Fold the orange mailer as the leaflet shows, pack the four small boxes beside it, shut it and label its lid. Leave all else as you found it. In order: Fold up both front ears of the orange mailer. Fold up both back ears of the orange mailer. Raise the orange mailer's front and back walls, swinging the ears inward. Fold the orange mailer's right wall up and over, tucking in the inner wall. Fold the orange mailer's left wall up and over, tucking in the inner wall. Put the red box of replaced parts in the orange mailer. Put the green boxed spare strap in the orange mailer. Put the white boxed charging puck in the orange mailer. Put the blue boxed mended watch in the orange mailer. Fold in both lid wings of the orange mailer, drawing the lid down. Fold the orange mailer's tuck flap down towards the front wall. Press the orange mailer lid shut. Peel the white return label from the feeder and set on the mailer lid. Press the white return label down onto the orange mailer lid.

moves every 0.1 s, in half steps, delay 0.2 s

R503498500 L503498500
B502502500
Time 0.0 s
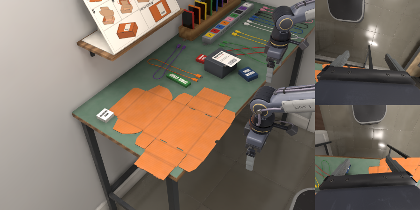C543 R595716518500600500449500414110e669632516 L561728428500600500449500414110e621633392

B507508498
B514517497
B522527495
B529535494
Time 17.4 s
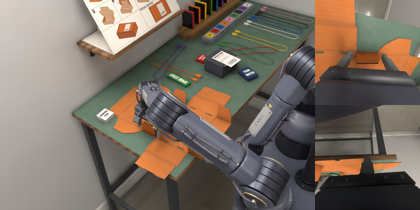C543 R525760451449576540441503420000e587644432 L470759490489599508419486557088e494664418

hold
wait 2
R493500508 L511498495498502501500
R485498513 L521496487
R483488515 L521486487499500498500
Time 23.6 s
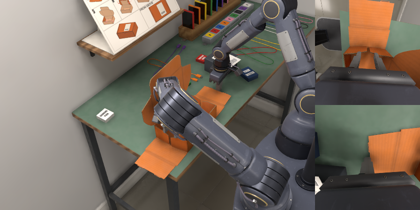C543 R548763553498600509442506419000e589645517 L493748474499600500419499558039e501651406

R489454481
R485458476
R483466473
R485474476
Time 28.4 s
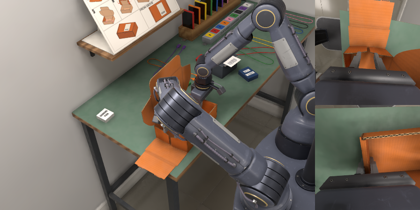C543 R525760520494600504442500418013e577643502 L493748474499600501418499558039e501651406

hold
hold
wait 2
R503506500
R503512500500500500506
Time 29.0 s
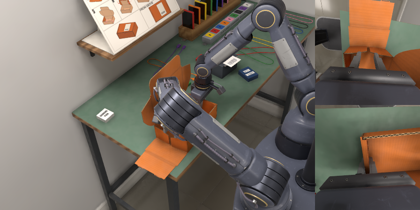C543 R525760521495600504442501418008e577643502 L493748474499600501418499558039e501651406

R503512500
R503514500
hold
R503514500
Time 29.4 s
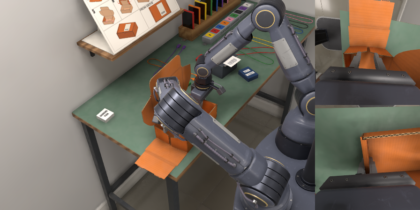C543 R525761521494600504442500418009e577643503 L493748474499600501418499558039e501651406

R503514500
R503514500500500500515
hold
R500502500
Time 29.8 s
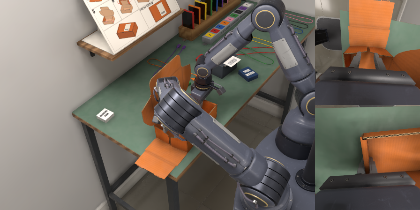C543 R525762521495600504442500418016e576644503 L493748474499600501418499558039e501652406

hold
R502492499
R502466499
R502436499
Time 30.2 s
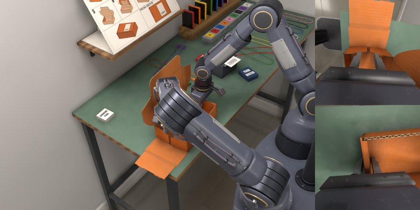C543 R525763521495600504442500418024e576644503 L493748474499600501418499558039e501651406

R500416497
R500412497
R499434496
R498460494
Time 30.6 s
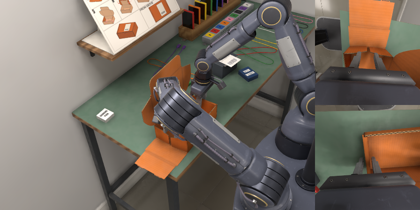C543 R525750521494600504442500418024e585638501 L493748474499600501418499558039e501651406

R491488484
R486504478
R489520485
R495528494
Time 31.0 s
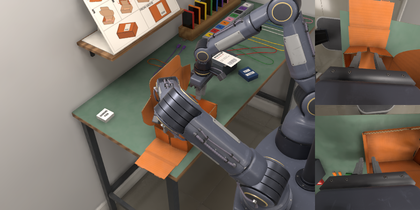C543 R524743519494600504442500418024e587637500 L493748474499600500418499558039e501651406

R502530499
R503530498
R504530499
hold
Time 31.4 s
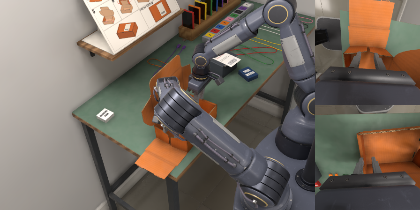C543 R522746517494600505442500418024e584638499 L493748474499600501418499558039e501651406

hold
R504522499498500501500 L506482495
R503516500 L504450492499496498500
R504514499 L492424486501480502500
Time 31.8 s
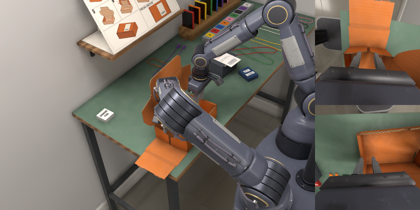C543 R522746517495600505442502418024e584638499 L493748474499600501418499558039e501651406

L480426473501462502460
L469460458502442503500
L462502448502430503500
L459526443502422503500
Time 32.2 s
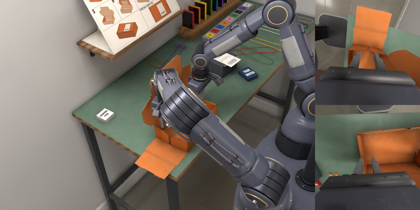C543 R522746517495600505442501418024e584638499 L491736471499600501411499546040e506646400

L458532442502420503500
L459532443504422505500
L460532445504424505500
L458532442504422505500
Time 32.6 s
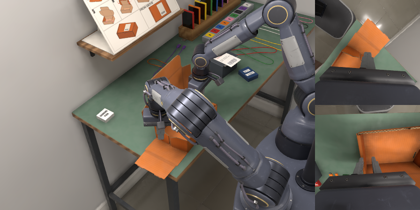C543 R522746517495600505442501418024e584638499 L483739460496600501400496494000e509643394

L459532443504422502500
L461540447504426502500e490508493
L464550450502432503500
L476556468501456504500
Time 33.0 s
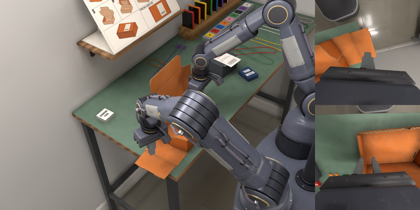C543 R522746517495600505442501418024e584638499 L474745448493600501419495442000e510642392

L492550489501482502500
L500532497
L502512499
hold
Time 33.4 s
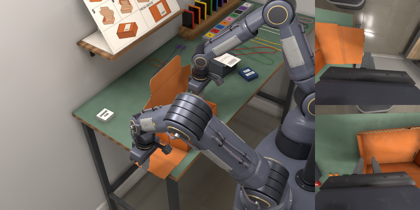C543 R522746517495600505442501418024e584638499 L468756441491600500442495418000e506645393

hold
L503516500
L503532500
L504534502
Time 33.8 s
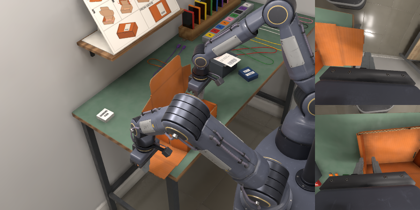C543 R522746517495600505442501418024e584638499 L468758441491600500442495418000e505646394

L505522504
L508510507
L510502510
L507498510
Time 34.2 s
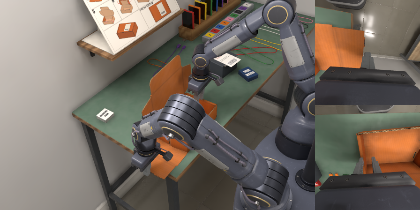C543 R522746517495600505442501418024e584638499 L469764441492600500442495418000e503648397

L506494508
L506484508500500500500
L507472510
L508462511
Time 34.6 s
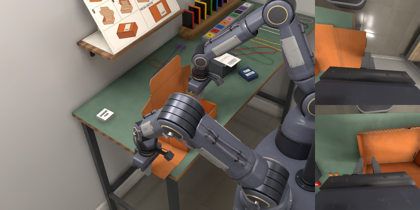C543 R522746517495600505442501418024e584638499 L469764442491600499443494418000e503648397

L511456515
L513456518
L516458523
L520464527
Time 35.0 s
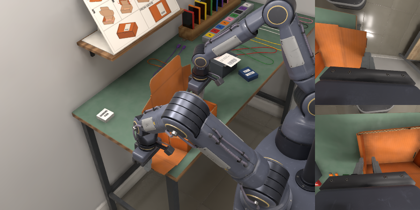C543 R522746517495600505442501418024e584638499 L470758443491600499443494418000e506645396

L519474526
L501486502508500497500
L483500473512500493500
L477528465516500491500
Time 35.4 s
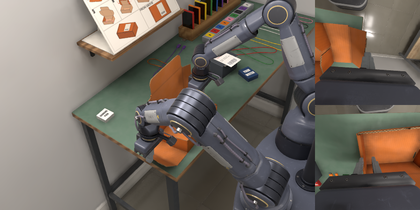C543 R522746517495600505442501418024e584638499 L473750447491600499442494418000e509643394

L483554473515502489500
L495560489515502489500
L501548502516502491500
L509522513517502490500
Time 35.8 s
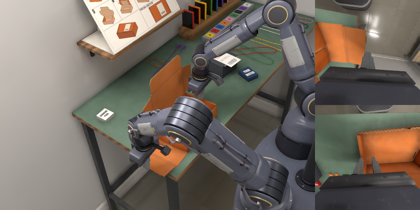C543 R522746517495600505442501418024e584638499 L469758441498600509442507419000e504647389

L516492518516502488500
L524458530519502486500
L531436539521502485520
L535426544518502487500
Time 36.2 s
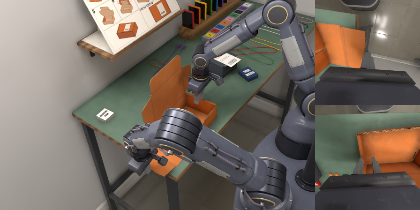C543 R522746517495600505442501418024e584638499 L470762443505598519442519421000e501650386

L535428544511502492540
L532436544506502495540
L535446549503500498540e516486505
L541464557503500498540
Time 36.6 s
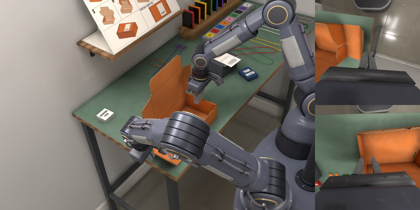C543 R522746517495600505442501418024e584638499 L476746451513594531444533424019e506646381

L540480555505500496540
L528492539
hold
L503500500502500499500
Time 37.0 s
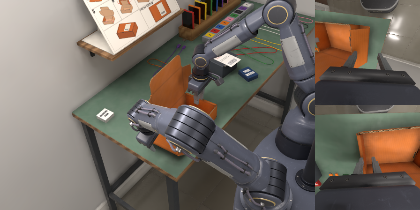C543 R522746517495600505442501418024e584638499 L483740462516593534444536425076e507645384

L505502504
L524510530505500496500
L542520558508502494496
L548530566510502493500
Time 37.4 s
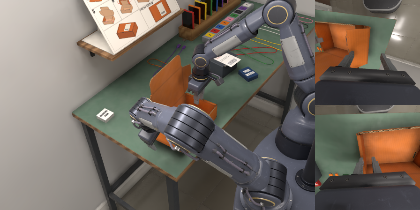C543 R522746517495600505442501418024e584638499 L484740463516592534445537426080e507645384

L542536558508502494485
L531536539503500498500
L520534525497500502476
L511528512489500508500
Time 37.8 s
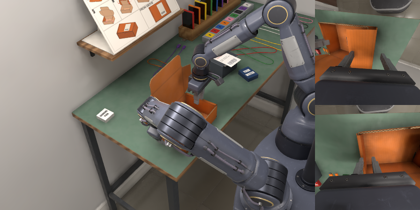C543 R522746517495600505442501418024e584638499 L492745474521589540446544429080e502649390

L506526505482500513491
L503520498476498518500
L502518496473498520497
L500524497471498521500
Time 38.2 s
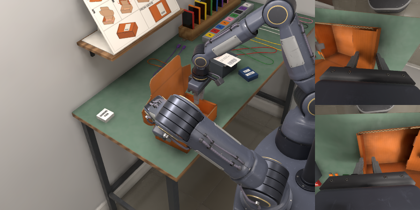C543 R522746517495600505442501418024e584638499 L494752478516593534444537426048e502649399

L500534497471498521500
L500540497477498516500
L499536498484498512481
L496520495490498507500
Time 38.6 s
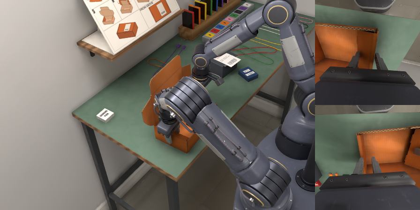C543 R522746517495600505442501418024e584638499 L494757477503599515442514420045e508647412

L499506498496500505474
L499500496497500502500
L497498492495500504490
L497498492494500505490
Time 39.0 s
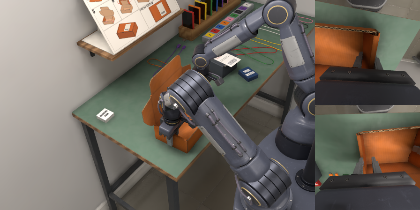C543 R522746517495600505442501418024e584638499 L494761476497600507442504418026e510648418

L498498494495500506491
L501498502498502504494
L499498498498500501484
hold
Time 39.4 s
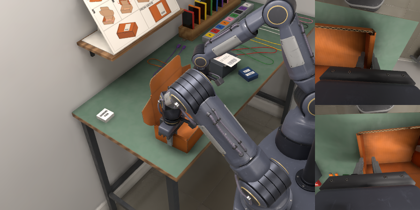C543 R522746517495600505442501418024e584638499 L493761475494600504442500418016e511647419

hold
hold
hold
hold
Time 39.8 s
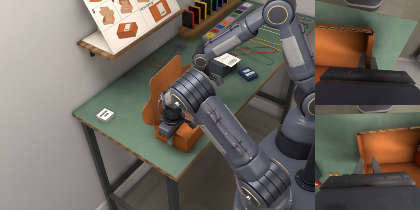C543 R522746517495600505442501418024e584638499 L492760475494600504442500418009e511647419

L503506500
L503512500500500500506
L503516500
hold
L503518500
hold
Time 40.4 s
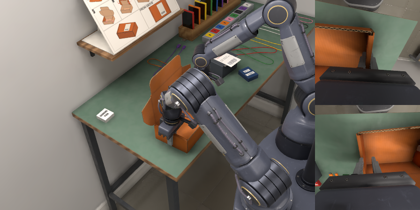C543 R522746517494600505442501418024e584638499 L492761475494600504442499418009e511647419

L503518500
L503518500500500500515
hold
hold
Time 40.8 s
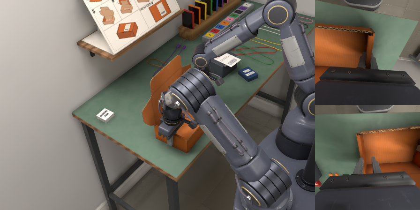C543 R522746517495600505442501418024e584638499 L493763475494600504442499418023e511648420

hold
L502492499
L502464499
L502434499e509478461
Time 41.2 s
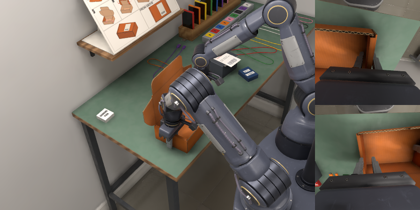C543 R522746517495600505442501418024e584638499 L493763475494600504442499418024e511648421

L500414500e513472453
L500414500e518474460
L504434502e518480474
L508462507
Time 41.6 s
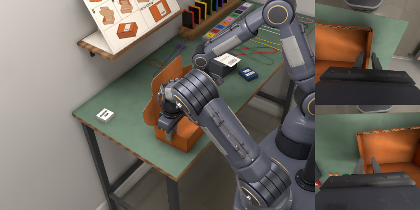C543 R522746517495600505442501418024e584638499 L492750475493600504442499418024e513644414

L511488515
L514506519
L513520515
L506528505
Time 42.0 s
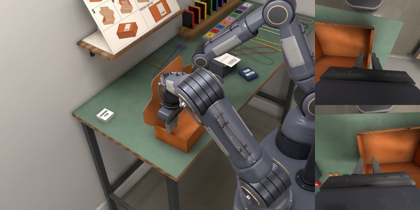C543 R522746517495600505442501418024e584638499 L494743477494600504442499418024e515641411

L502530499
L500530497
L500530497
L500530497500500497500
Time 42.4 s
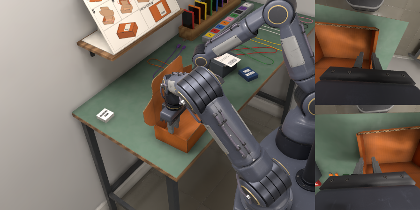C543 R522746517494600505442501418024e584638499 L495746478493600504442499418024e515642414

hold
hold
hold
R504486499497500500539 L500492497
